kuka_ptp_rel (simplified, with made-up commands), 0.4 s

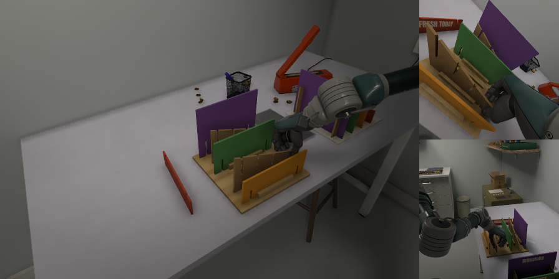R joints 104 104 -125 131 -138 59 -114, 368 -386 61, -6 3 -100, 91 -40 -7, 16, tips 15 31 124, 21 62 126, 4 62 126, -13 63 122, -28 65 110. Torso joints 622. Base. Camera 293 201 544, 37 -70 -61, -89 -45 -4

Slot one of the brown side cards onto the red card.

PTP_REL {A1 -1.45, A2 -0.27, A3 1.16, A4 0.06, A5 -0.09, A6 -0.23, A7 0.49}
GRIP(12.3)
SET_thumb({thumb_x 0.0, thumb_y 3.5, thumb_z 0.1})
SET_index({index_x 0.0, index_y -3.8, index_z 0.0})
SET_middle({middle_x 0.0, middle_y -3.2, middle_z 0.0})
SET_ring({ring_x 0.0, ring_y -3.1, ring_z 0.0})
SET_little({little_x 0.9, little_y -4.1, little_z 0.0})
